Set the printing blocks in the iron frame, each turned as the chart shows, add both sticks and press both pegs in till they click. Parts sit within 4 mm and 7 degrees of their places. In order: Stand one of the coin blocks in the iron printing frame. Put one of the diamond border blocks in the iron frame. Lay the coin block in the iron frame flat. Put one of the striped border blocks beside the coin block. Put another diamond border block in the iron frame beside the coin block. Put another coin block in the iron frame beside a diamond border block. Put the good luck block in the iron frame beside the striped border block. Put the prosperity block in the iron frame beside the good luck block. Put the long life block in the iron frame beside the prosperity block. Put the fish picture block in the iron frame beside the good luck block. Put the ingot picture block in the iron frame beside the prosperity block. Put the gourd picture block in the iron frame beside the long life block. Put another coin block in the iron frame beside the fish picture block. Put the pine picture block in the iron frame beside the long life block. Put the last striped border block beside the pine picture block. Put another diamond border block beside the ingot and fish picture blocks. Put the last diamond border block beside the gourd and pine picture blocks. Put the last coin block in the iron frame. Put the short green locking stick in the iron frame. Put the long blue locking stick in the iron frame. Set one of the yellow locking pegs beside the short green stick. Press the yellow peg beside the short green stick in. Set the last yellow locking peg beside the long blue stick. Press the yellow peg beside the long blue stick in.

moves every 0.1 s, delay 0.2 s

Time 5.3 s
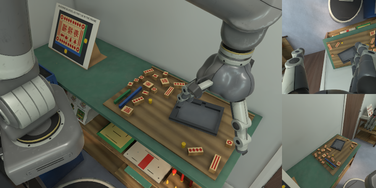C543 R549601336500600500451500587152t500408676i530590678m500590678r470590678e456500334

hold
Ri500503499r500503499
Ri500513494r500513494
Ri500520490r500520490
Ri500528483r500528483
Ri500522485r500522485
Ri500512491r500512491
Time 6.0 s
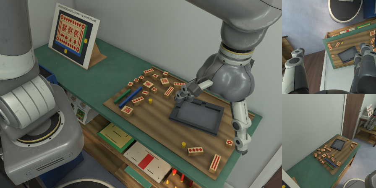C543 R549601336500600500451500587152t500408676i530610669m500590678r470610669e456500334

Ri500506494r500506494
hold
Rt500501500m500499500
R502503502500501500500t500509500m500491500
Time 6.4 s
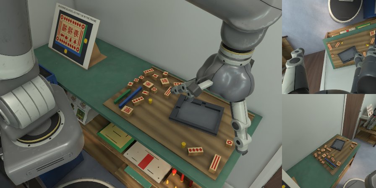C543 R549601336500600500451500587152t500407676i530621660m500590678r470621660e456500334

R506507505500503500500t500512500m500488500
R513516511500507500500t500511500m500489500
R520526517501511500500t500509499m500490499
R526534522501514500500t500508499m500489499
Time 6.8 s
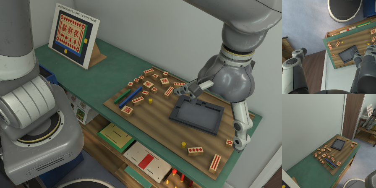C543 R552605339500600500456500590137t500418676i530619662m500578679r470619662e460501332

R529539526501516500500t500507500m500489500
R530542527501517500500t500506500m500488500
R530543527501517499500t500507500m500488500
R529543526501517499500t500508500m500488500
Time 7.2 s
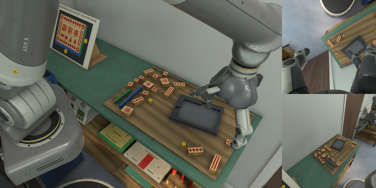C543 R564622349498600502479498598116t500426676i530619662m500565678r470619662e479509329

R529544526501516499500t500508500m500488500
R529545526501516498500t500509499m500488498
R528545525501516498500t500509500m500488494
R527545524501515498500t500510500m500488488
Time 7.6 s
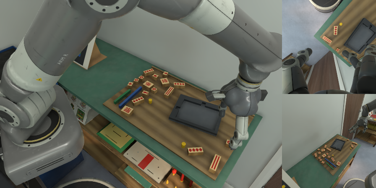C543 R577642361499600503505497600092t500435676i530619662m500550678r470619662e497522333

R528545524501515498500t500510500m500487484
R527545524501515498500t500510500m500489488
R526544523501514498500t500509499m500490494
R522539519501512499500t500511491m500491498
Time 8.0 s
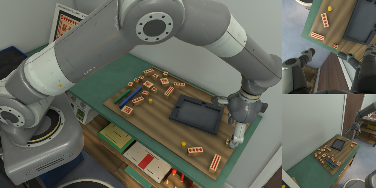C543 R589662372500600504529496596064t500446676i530619662m500533662r470619662e512538341

R518532515501510499500t500512487m500494500
R513523511501507498500t500512484m500495500
R508514507500505498500t500512488m500496500
R504510504t500509494
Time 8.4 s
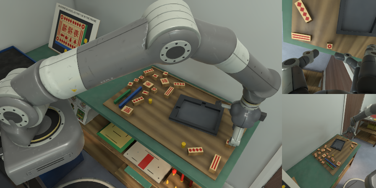C543 R597677379501600505543495590041t500461664i530619662m500525660r470619662e520552347

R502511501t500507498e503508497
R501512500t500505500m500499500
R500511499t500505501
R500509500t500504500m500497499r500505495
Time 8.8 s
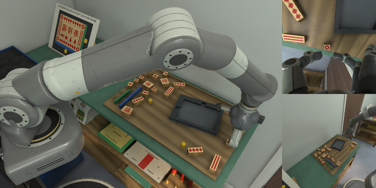C543 R598682380502600504545495589029t500470657i530619662m500522660r470619662e522556348

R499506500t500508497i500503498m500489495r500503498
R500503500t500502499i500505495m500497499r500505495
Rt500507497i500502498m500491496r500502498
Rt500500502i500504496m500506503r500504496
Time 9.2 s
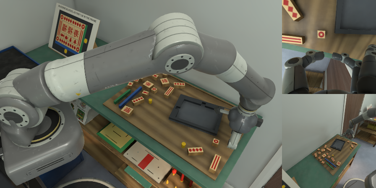C543 R598685380502600504545495589016t500476656i530621660m500515657r470621661e522557348

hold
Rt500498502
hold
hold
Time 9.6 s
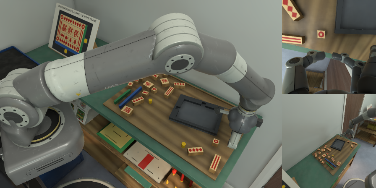C543 R598685380502600504545495589020t500477658i530624657m500520660r470624657e522558348

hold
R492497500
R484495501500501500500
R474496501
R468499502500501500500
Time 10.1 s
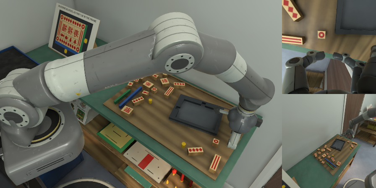C543 R596684380502600504545495589022t500476658i530625657m500521660r470625657e521554347

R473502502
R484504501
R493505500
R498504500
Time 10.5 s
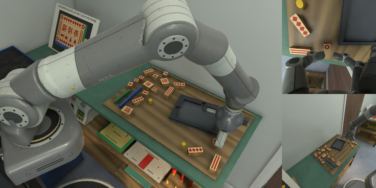C543 R584684381503600504546495588022t500476658i530625657m500521660r470625657e517547347

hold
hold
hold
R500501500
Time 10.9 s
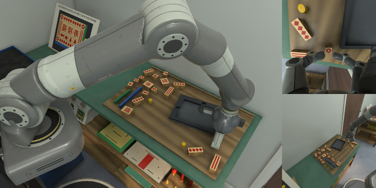C543 R583685381503600504546495588022t500476658i530625657m500521660r470625657e518547347

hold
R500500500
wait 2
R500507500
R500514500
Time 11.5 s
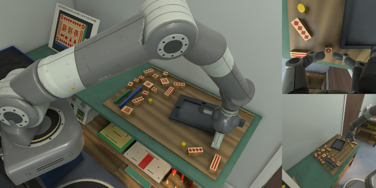C543 R583686381502600504546495588022t500476658i530625657m500521660r470625657e518547347

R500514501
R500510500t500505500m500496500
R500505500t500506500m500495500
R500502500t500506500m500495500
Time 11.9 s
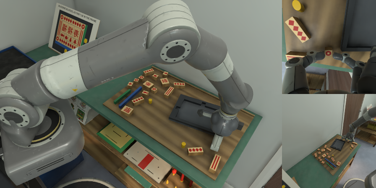C543 R583691381502600504546495588021t500477658i530625657m500521660r470625657e519551348

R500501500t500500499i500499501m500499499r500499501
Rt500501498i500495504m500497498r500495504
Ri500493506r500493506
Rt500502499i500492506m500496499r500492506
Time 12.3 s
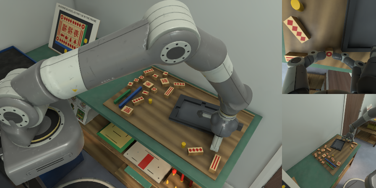C543 R583691381503600504546495588017t500479658i530624658m500519660r470624658e520551348

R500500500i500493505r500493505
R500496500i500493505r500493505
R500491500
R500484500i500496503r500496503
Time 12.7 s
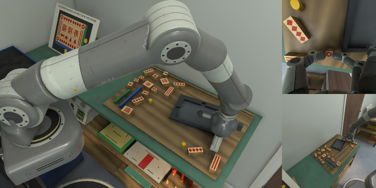C543 R583691381502600504546495588016t500479658i530615664m500518660r470614664e519551348

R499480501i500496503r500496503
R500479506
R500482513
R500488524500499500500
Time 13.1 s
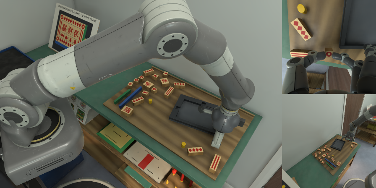C543 R583683382503600505546495588016t500479658i530610668m500518660r470610668e517546348

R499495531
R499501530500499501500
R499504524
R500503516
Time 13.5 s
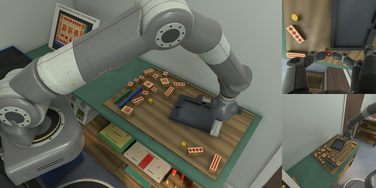C543 R583680394502600505545495589016t500479658i530609669m500518660r470609669e516546354

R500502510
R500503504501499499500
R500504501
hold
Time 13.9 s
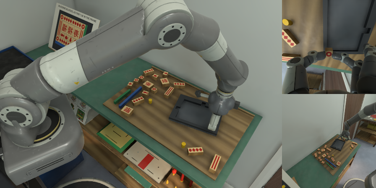C543 R583681399502600505545495589016t500479658i530609669m500518660r470609669e517548357

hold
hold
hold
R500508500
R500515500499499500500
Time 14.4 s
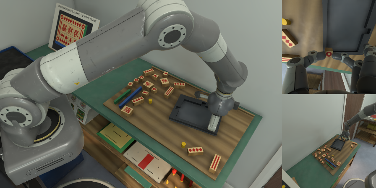C543 R583682399502600505544494589016t500479658i530609669m500518660r470609669e517548357

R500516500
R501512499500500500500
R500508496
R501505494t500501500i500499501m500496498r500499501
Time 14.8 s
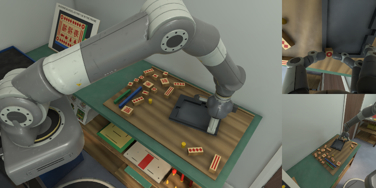C543 R583688399502600505544495590018t500479657i530609669m500520661r470609669e519552358

Ri500499500m500497499r500499500
R500501496t500499500i500500499m500498499r500500499
Rt500497500i500501499m500499499r500501499
Rm500499499
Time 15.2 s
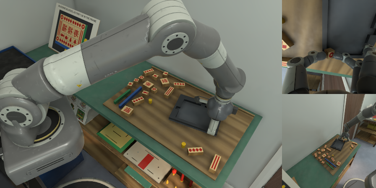C543 R583689398502600505544495590020t500480657i530608669m500523662r470608669e519552358

Ri500501500r500501500
hold
R500499499
R500493499
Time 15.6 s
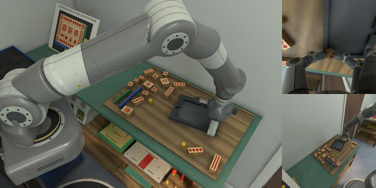C543 R583689398502600505544495590023t500477657i530610668m500524661r470609668e519552358

R499486498m500498499
R494486495500497500500i500503498r500503498
R488490488500493500500i500509494r500509494
R479492476500487500500i500512492r500512492
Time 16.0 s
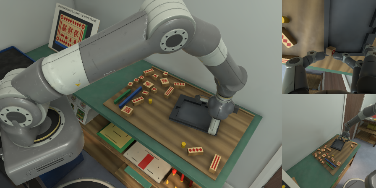C543 R582684397502600505542495591022t500477657i530610668m500522660r470610668e518549356

R470492466500481500500i500510492r500510492
R466496462500479501500i500507494r500507494
R467502463500480501500
R473507469500483501500
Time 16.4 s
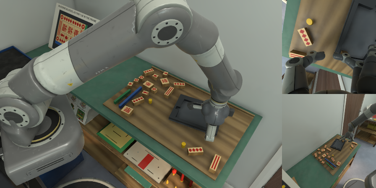C543 R570681383502600505517495598022t500477657i530622659m500522660r470622659e513539345

R479507475500487501500
R485506483500492501500i500501499r500501499
R491505491500495500500
R496504497
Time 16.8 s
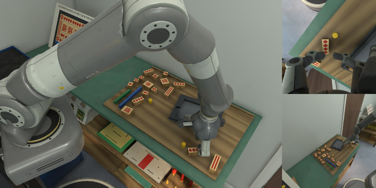C543 R561684372500600506496494600022t500477657i530624658m500521660r470624658e510536336

R500504499
hold
hold
hold
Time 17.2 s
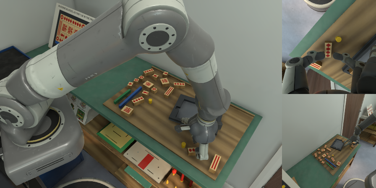C543 R560686371500600506494494600022t500477657i530624657m500521660r470624657e510537336

R499507500
R499514499499500500500
R500514499e508510500
R500509500t500504501m500496500e506508498
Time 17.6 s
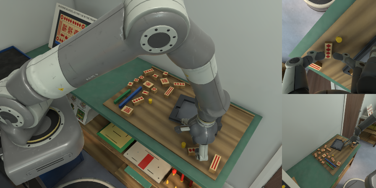C543 R560689370500600505494495600022t500477657i530625657m500521660r470624657e512539337

R500505500m500495500e503504500
R500503500t500504500m500495500e501502501
Rt500499500m500499500e500501500
Rt500501499i500496503m500496498r500496503
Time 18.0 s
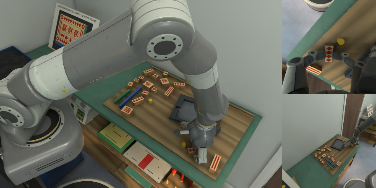C543 R560691370500600505494495600017t500479658i530625657m500519660r470624657e513541336

Ri500493506r500493506
Ri500493506m500497498r500493506
R500500500i500493505m500497499r500493505
R500496500i500492506r500492506
